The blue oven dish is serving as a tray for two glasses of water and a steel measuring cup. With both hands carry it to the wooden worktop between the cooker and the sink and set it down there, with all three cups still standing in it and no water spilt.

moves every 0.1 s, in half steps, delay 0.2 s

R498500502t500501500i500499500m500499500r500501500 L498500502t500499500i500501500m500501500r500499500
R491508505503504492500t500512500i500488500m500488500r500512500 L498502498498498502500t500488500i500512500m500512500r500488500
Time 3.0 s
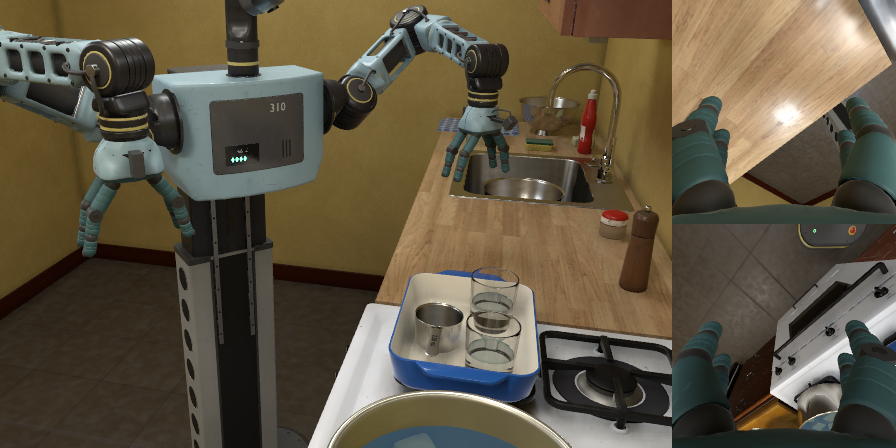C521 R434581454500600500586500551112t519434631i519566631m481566631r481434631e369530495 L576594576500600500414500449112t519566631i519434631m481434631r481566631e547531646

R481520512507508477500 L497506494495496505500i500512500m500512500
R466544522510512467500t500511499i500489499m500489499r500511499 L497512488487492508500t500489500i500511500m500511500r500489500
R456570534512514462500t500511499i500490499m500490499r500510499 L494518481481486512500t500489500i500511500m500511500r500489500
R455596542512514462500t500512500i500489500m500489500r500511500 L493524475476482515500t500489500i500511500m500511500r500489500
R471614544513514460500t500513500i500488500m500488500r500512500e464784533 L492530471472480518500t500489500i500511500m500511500r500489500
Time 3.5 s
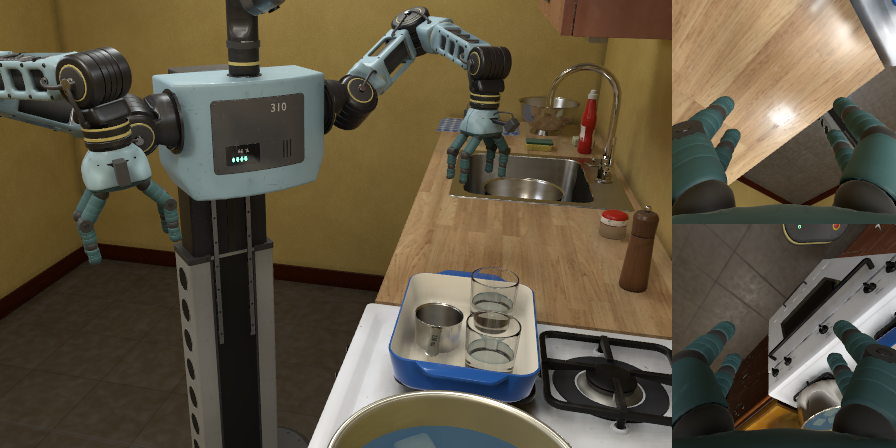C521 R430586456513599503587487547089t519448631i519553631m481553631r481447631e362537496 L576596574497600496416495446090t519553631i519447631m481447631r481554631e548532647

R494626537513514458500t500513500i500488500m500488500r500512500e497764555 L494534468470480520500t500489500i500511500m500511500r500489500
R525626523513516458500t500512500i500488500m500488500r500512500e516694563 L496534466468480522500t500489500i500511500m500511500r500489500
R553614506513518460500t500510500i500488500m500488500r500512500e518624552 L496536468468478522500t500489500i500511500m500511500r500489500
R583592488513518460500t500505500i500490500m500490500r500510500e525574521 L496534468468478520500t500495500i500511500m500511500r500489500
R603572471513518458500t500503500i500495500m500495500r500505500e536552496 L494534468468478520500t500495500i500505500m500505500r500495500
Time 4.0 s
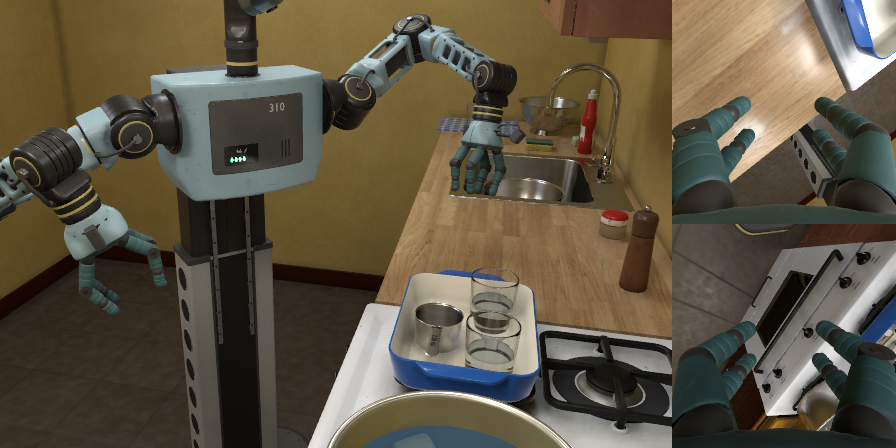C521 R429609463543590509583457535052t519468631i519536631m481536631r481464631e354588504 L574602567485596475427472438056t519534631i519463632m481463632r481537632e549536648

R616552460513516458500t500502500i500497500m500497500r500503500e548550480 L494534466468478520500i500505499m500505499r500495499
R621538455513516456500t500509498i500489497m500489497r500511497 L494534466468478520500t500493498i500508498m500508498r500492498
R625528453513518456500t500502499i500496499m500496499r500504499 L494534466468478520500t500498500i500503500m500503500r500497500
R629520452513518456500t500498500i500501500m500501500r500499500 L494534466470478522500
R629514452513518456500t500496501i500504501m500504501r500496501 L492534467470478522500
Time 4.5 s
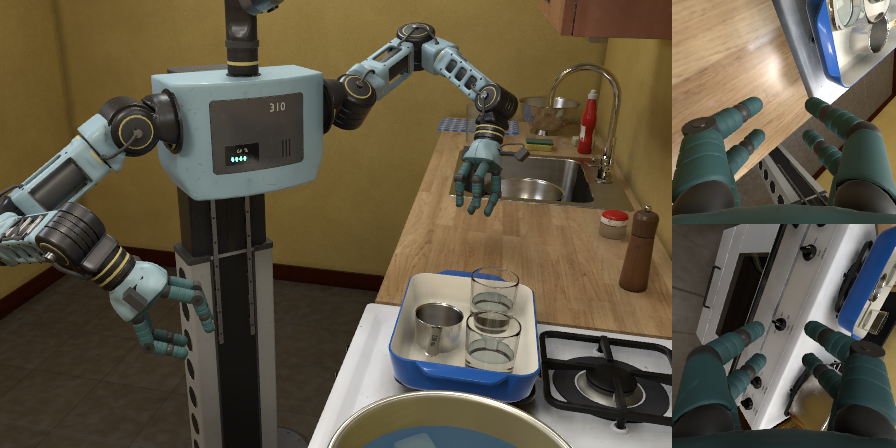C521 R452622456568572511569431520032t519476630i519524630m481524630r481476630e362601504 L573609559477584451443447437036t519526631i519474631m481474631r481526631e550541650

R629510452511518456500 L492534467468478520500t500501500i500499500m500499500r500501500
R629508454511518456500 L492532467468478520500
R629504454509518461500 L492532465468478520500
R632502456507514473500 L492532465468478522500
R632500458504508483500 L490532465468478522500
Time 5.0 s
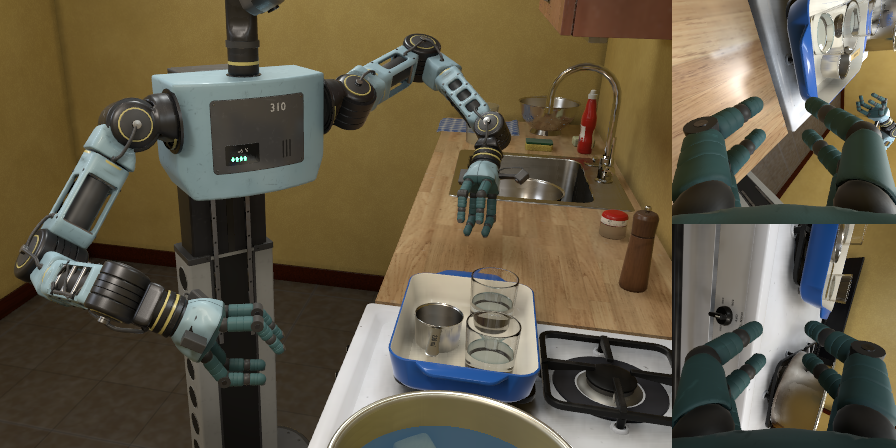C521 R480625446588546508546411506038t519473631i519527631m481527631r481473631e381614500 L571616551474567430462426444039t519527631i519473631m481473631r481527631e552547651

R632498460 L490532465470478522500
R631496464 L492530465472478519500
R625498471 L490528465472480518500
R608498479 L490522469476482515500
R581500488 L491516475481486512500
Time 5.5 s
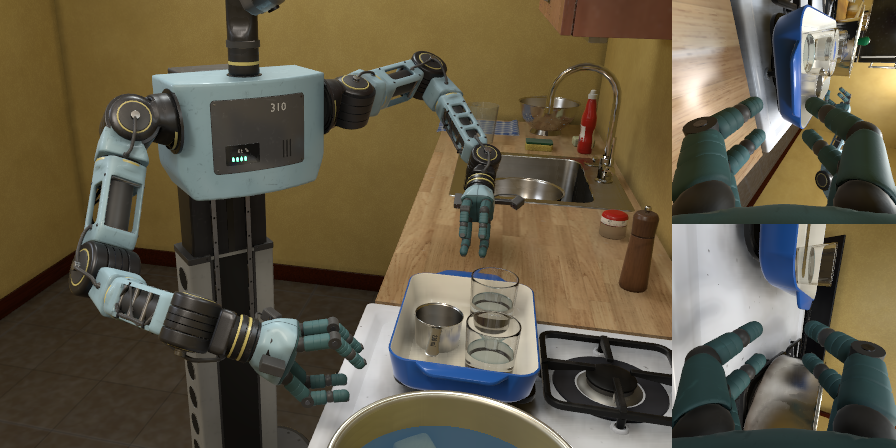C521 R508625437593537506537407502038t519473631i519527631m481527631r481473631e406615493 L570622543477545414483411457039t519527631i519473631m481473631r481527631e555558651

R550500494 L492510485489492507500
R522500497 L495504493495496505500
R506500497
L496498498
hold
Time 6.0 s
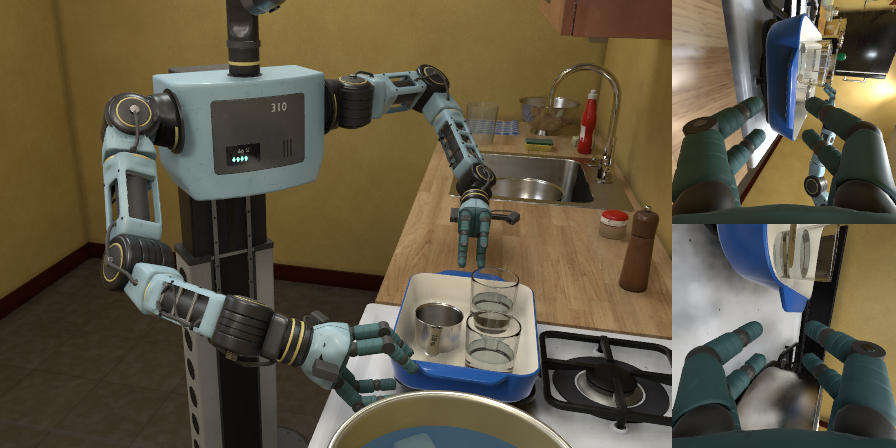C521 R522625435593537505537407502038t519473631i519527631m481527631r481473631e420611490 L569625538481534408493406466039t519527631i519473631m481473631r481527631e557565650

hold
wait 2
R494498501 L496498502
L494496503
R494498501
hold
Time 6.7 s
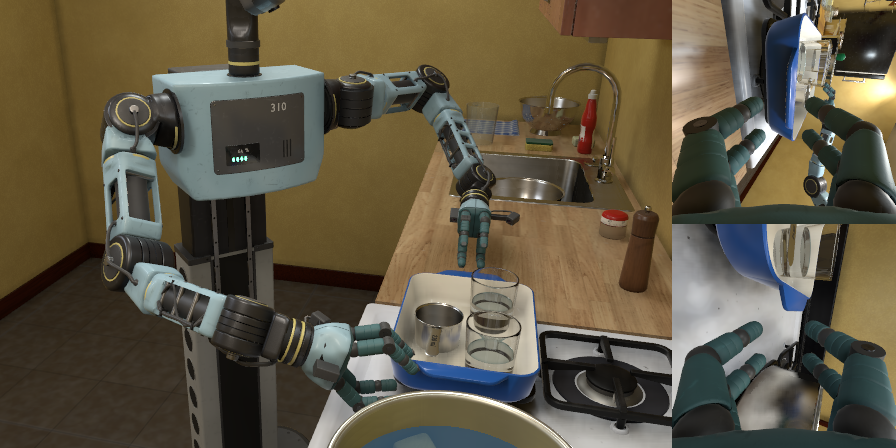C521 R522625435593537505537407502038t519473631i519527631m481527631r481473631e421610490 L569625538481534408494406466039t519527631i519473631m481473631r481527631e557566650

hold
R496498500
hold
Rt500503500i500497500m500497500r500503500 Lt500496500i500504500m500504500r500496500
R506502503t500504500i500496500m500496500r500504500 L499502494t500495500i500505500m500505500r500495500
R517506506500502500500t500504500i500496500m500496500r500504500 L500506486t500495500i500505500m500505500r500495500
R539512509t500504500i500496500m500496500r500504500 L504512469500498500500t500495500i500505500m500505500r500495500
R560516511500504500500t500504500i500496500m500496500r500504500 L505516455t500495500i500505500m500505500r500495500
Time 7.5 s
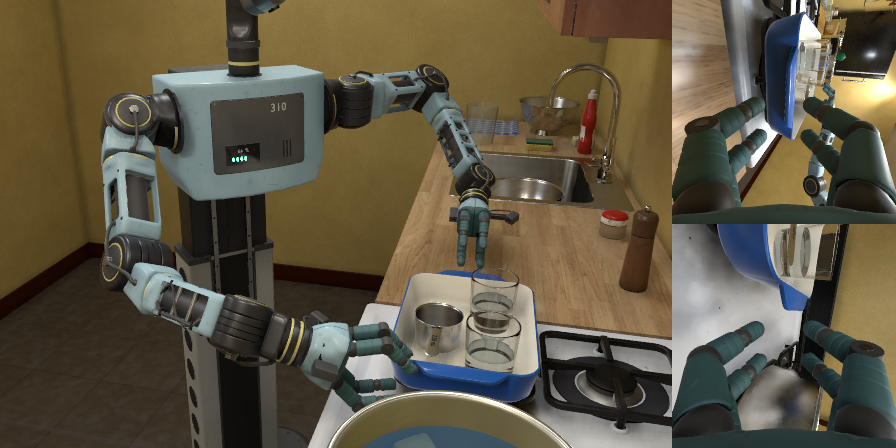C521 R522625435593537504537407502034t519475631i519525631m481525631r481475631e421610490 L569625538481534408493406466033t519524631i519475631m481475631r481525631e557565650

R576516509500506500500t500504500i500496500m500496500r500504500 L505516443t500495500i500505500m500505500r500495500
R582512508t500504500i500496500m500496500r500504500 L500512437500498498500t500495500i500505500m500505500r500495500
R573508507t500504500i500496500m500496500r500504500 L497508442t500495500i500505500m500505500r500495500
R561504507500504500500t500504500i500496500m500496500r500504500 L494502450500496498500t500495500i500505500m500505500r500495500
R545500505t500504500i500496500m500496500r500504500 L492500465t500495500i500505500m500505500r500495500
